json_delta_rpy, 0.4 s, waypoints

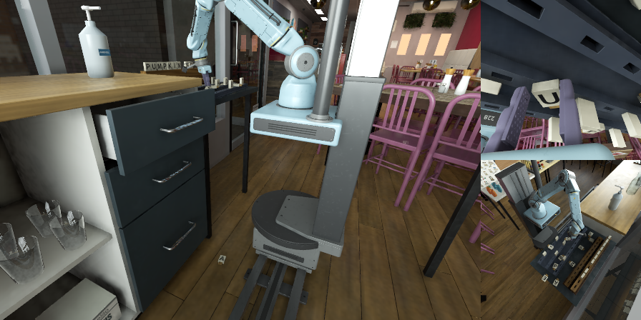R 551 -72 847, -14 -15 -98, 75 -66 0, 36. Base. Camera -127 988 982, 37 -83 -42, -91 -42 3

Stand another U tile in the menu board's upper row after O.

{"arm": {"position": {"x": -1.6, "y": 0.8, "z": -8.7}, "rotation": {"roll": 0.1, "pitch": 0.2, "yaw": 0.3}, "grip": 0.33}}
